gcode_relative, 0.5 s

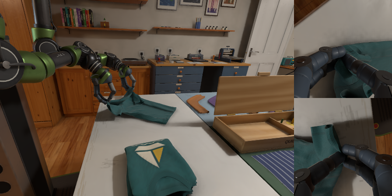R 299 7 89, 13 -5 -99, -95 28 -14, 0, tips 0 -6 143, 12 7 145, -12 7 145. L 464 219 66, 33 -33 -89, 62 -63 47, 0, tips 0 5 142, 12 -5 144, -12 -12 146. Base. Camera 283 -655 362, 29 88 -37, 95 -30 3

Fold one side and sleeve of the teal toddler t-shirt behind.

T1 G91 G1 X-12.5 Y0.9 Z-30.7 A-0.5 B-2.8 C-1.8 S0.0
T2 G91 G1 X-5.0 Y5.4 Z-17.1 A-1.2 B-0.9 C-0.2 S0.0
